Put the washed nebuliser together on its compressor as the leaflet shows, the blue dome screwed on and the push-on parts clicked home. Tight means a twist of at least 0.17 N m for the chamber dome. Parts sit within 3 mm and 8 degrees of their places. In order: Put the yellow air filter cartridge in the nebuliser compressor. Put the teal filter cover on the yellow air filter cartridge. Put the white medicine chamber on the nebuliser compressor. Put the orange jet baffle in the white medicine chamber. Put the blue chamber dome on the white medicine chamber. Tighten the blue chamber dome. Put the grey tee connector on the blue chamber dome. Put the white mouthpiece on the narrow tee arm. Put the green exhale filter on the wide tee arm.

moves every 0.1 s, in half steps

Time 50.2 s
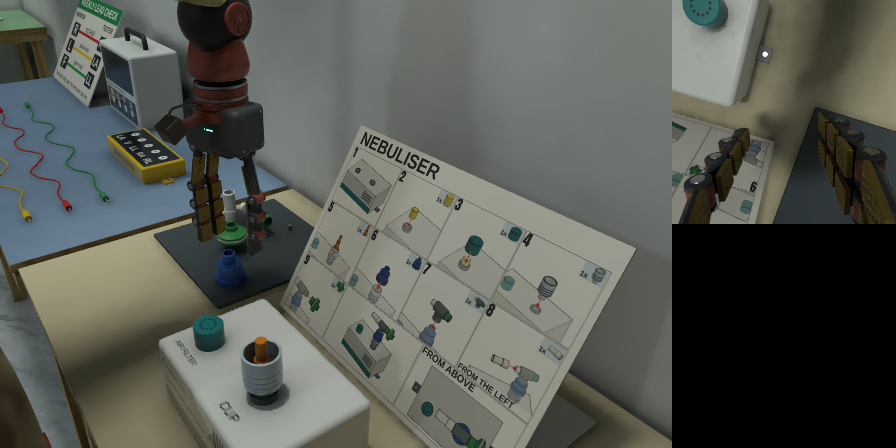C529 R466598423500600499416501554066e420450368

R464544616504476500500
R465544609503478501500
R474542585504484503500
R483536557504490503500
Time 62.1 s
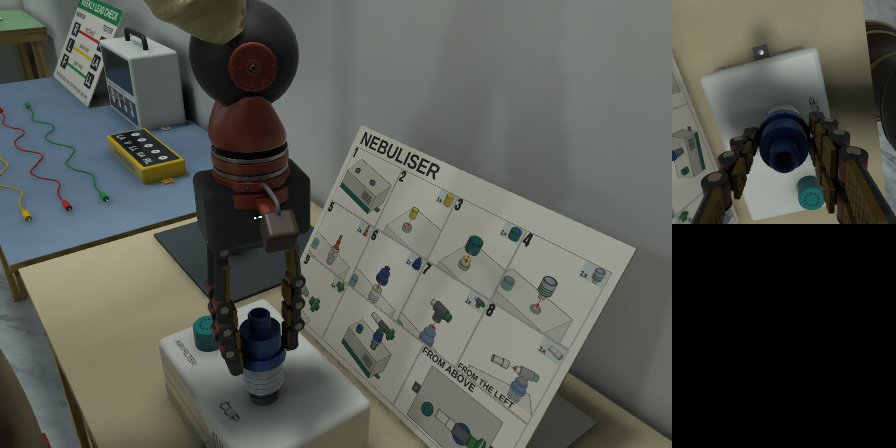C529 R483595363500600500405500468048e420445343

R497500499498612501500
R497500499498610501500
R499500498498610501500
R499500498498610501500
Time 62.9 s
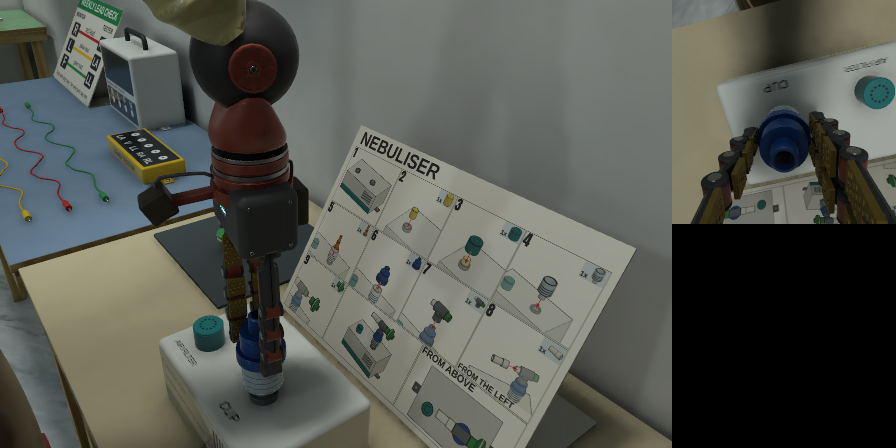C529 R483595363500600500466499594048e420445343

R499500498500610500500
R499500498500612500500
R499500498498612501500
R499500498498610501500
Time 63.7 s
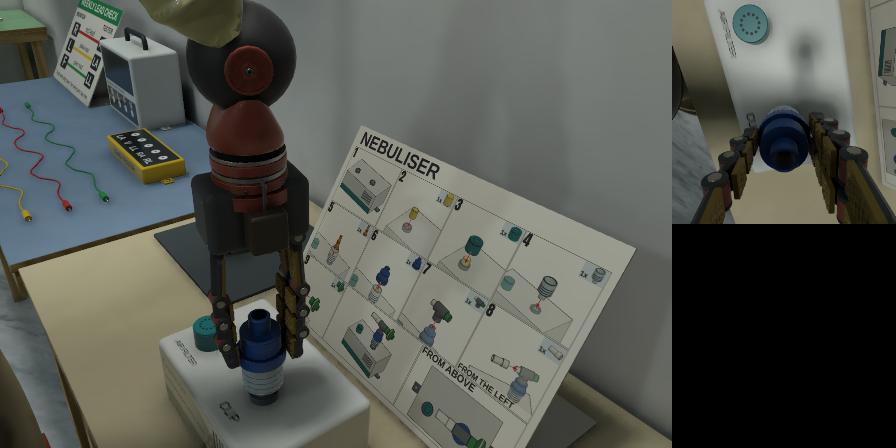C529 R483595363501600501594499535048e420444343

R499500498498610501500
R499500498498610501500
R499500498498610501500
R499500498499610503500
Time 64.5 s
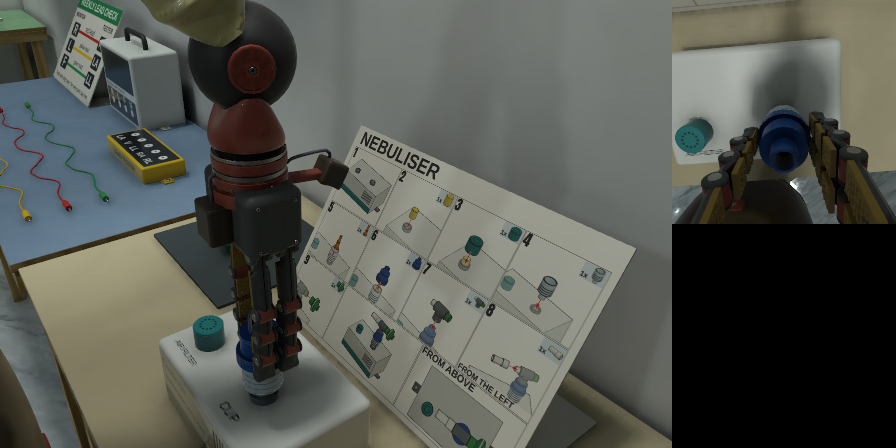C529 R483595363501600500555500416048e421445343

hold
hold
R499500498500502500511
hold
R499500498500500500500
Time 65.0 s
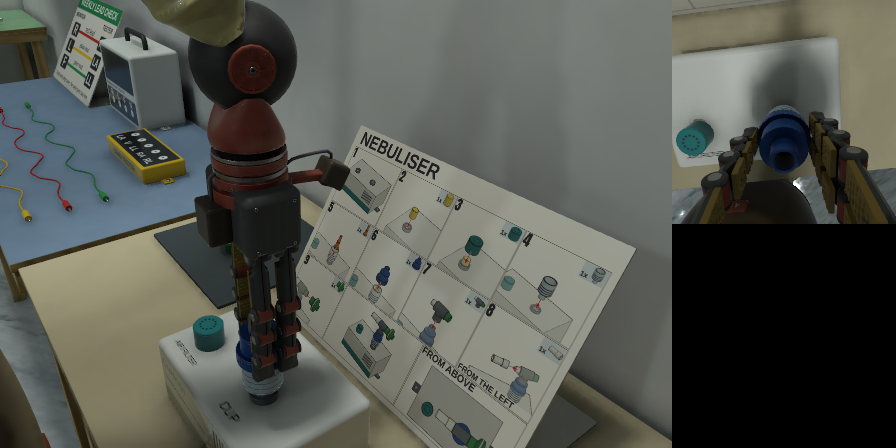C529 R483595363501600500553500415048e421445343

hold
hold
hold
R496496497500496500500
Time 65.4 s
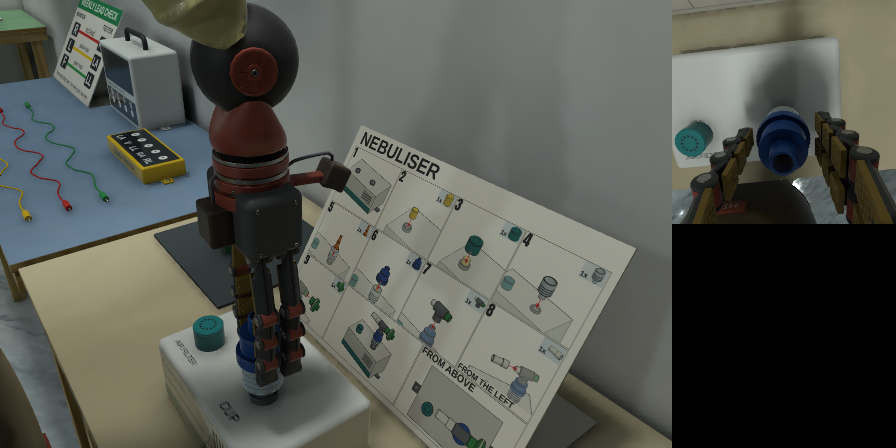C529 R483596363500600500554500416059e421445343

R496494497500474500500
R499494498502448499500
R500496500502422499500
R499498498500404500500
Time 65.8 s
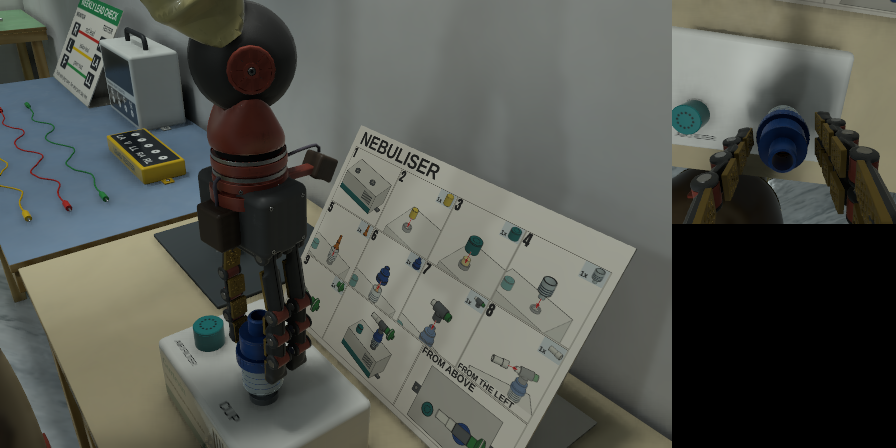C529 R483595363501600500578500437059e420444343

R497498499500394500500
R497496499501392502500
R497496499503392501500
R499496498502392499500
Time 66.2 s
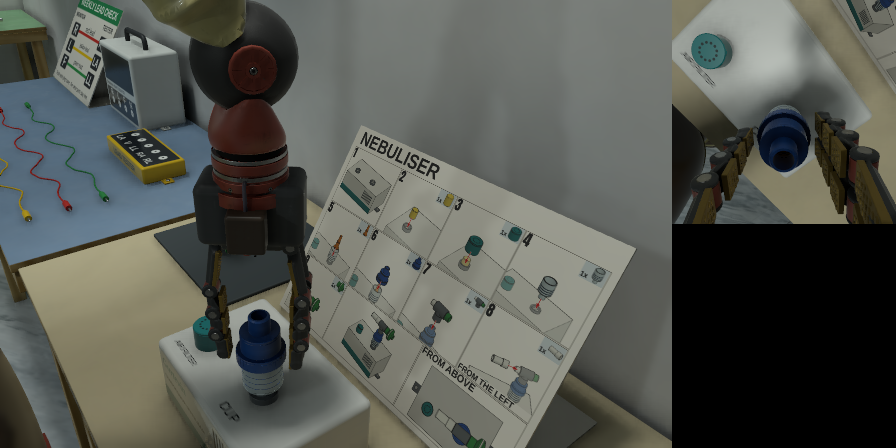C529 R483595363500600501600500508059e421444343

R499498498502392499500
R499498498500394500500
R497498499500394500500
R497496499500392500500
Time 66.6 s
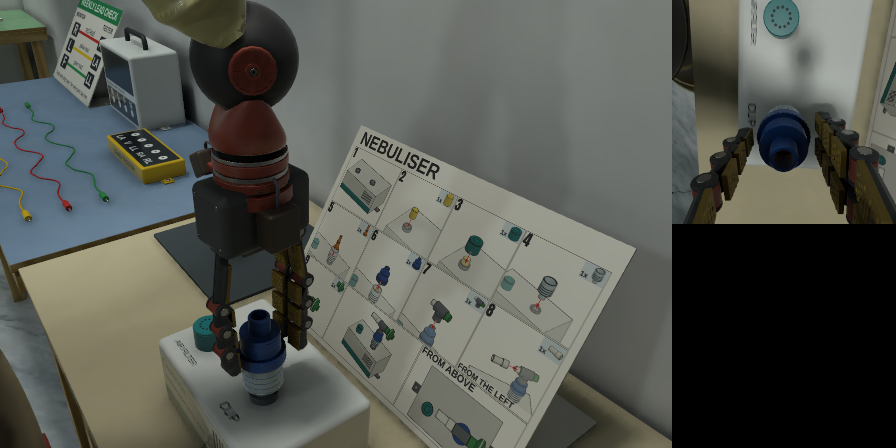C529 R483595363500600501567500574059e421445343

R497496499502392499500
R499498498502392499500
R499498498500394500500
R499498498500394500500
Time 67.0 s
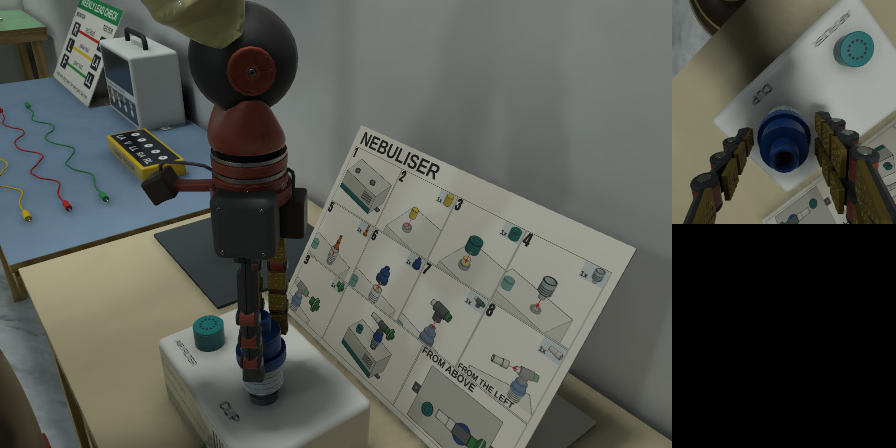C529 R483595363500600501497499600059e421445343

R499496498500392500500
R499498498503392501500
R499496498502392499500
R499498498500400500500
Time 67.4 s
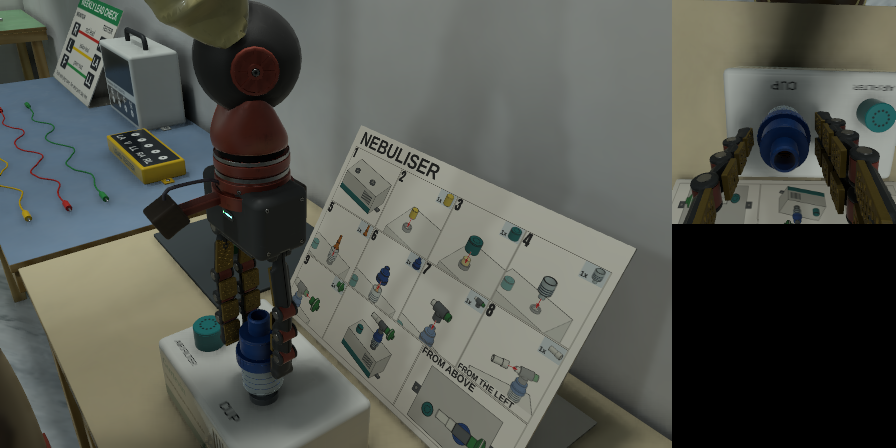C529 R483595362499600501428499570059e421445343

R497498499500436500500
R497498499500474500500
hold
hold
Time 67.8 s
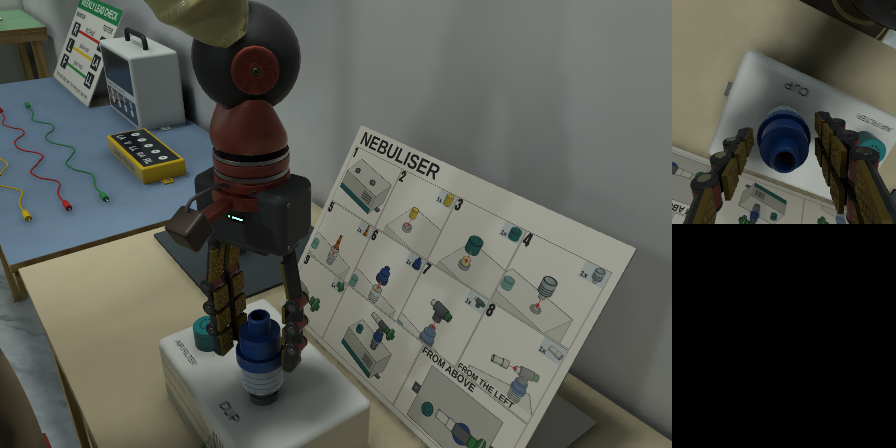C529 R483595362499600500411499546059e421445343

hold
hold
hold
R498498501
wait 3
R499496498500500500460
R499496498500500500460
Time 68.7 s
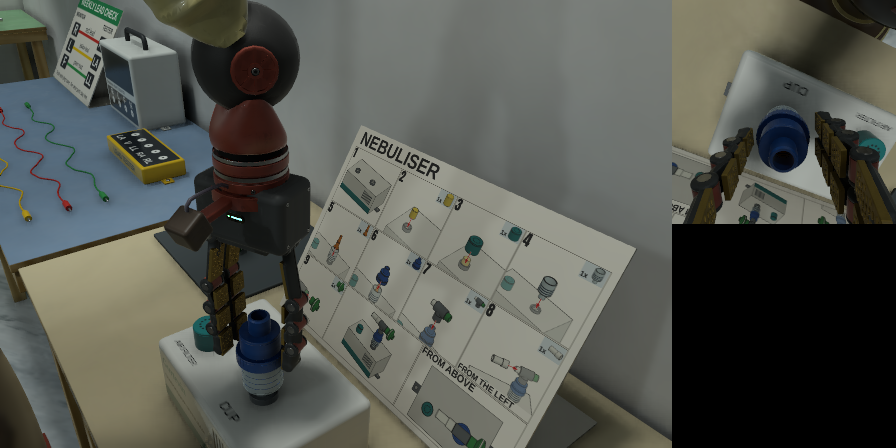C529 R483595363499600500411499546059e421445343

R499498498500500500460
hold
R497498499500500500460
R497498499500500500490
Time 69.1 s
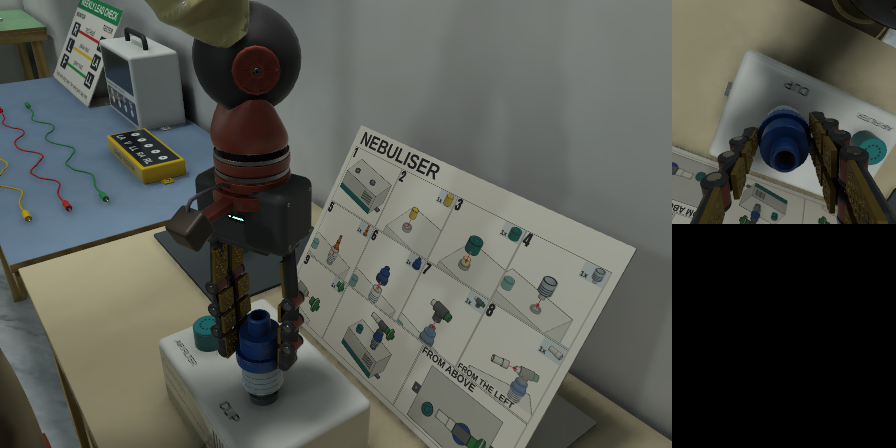C529 R483595363499600500411500546049e421445343

R497498499500500500490
R497498499500500500490
hold
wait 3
R497498499500526500500
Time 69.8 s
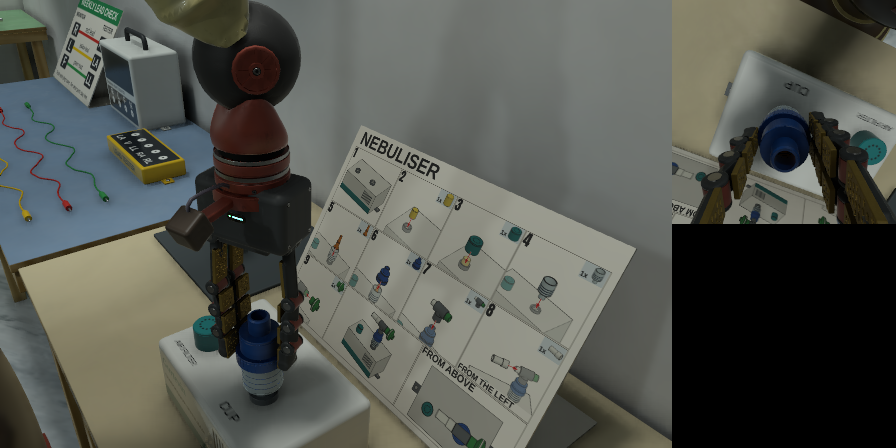C529 R483595363499600500411500546048e421445343

R497498499500554500500
R497498499500580500500
R497498499500596500500
R497498499500606500500
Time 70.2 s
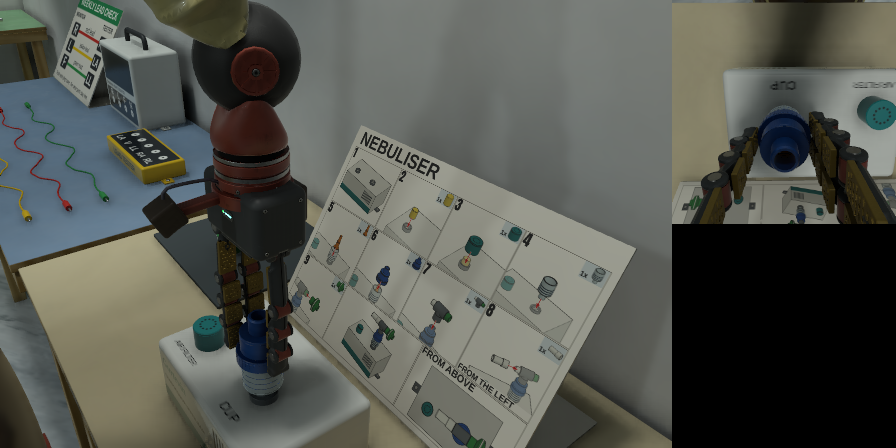C529 R483595363499600500445499584048e421445343

R497498499498608501500
R497498499498608501500
R497498499498608501500
R497498499497608499500
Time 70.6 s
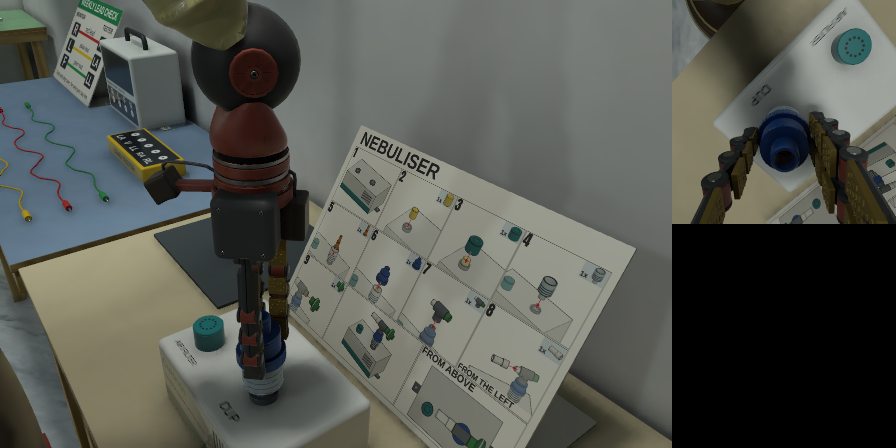C529 R483595363499600501519499598048e421445343

R497498499497608499500
R497498499498608501500
R497498499498608501500
R497498499498606501500
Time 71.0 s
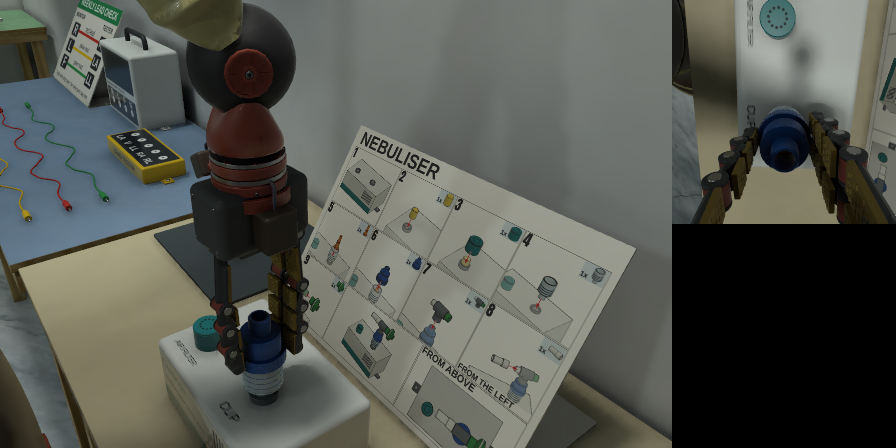C529 R483596363501600501582499558048e420445343

R497498499499606503500
R499498498499608503500
R499498498499608503500
R499498498499608503500
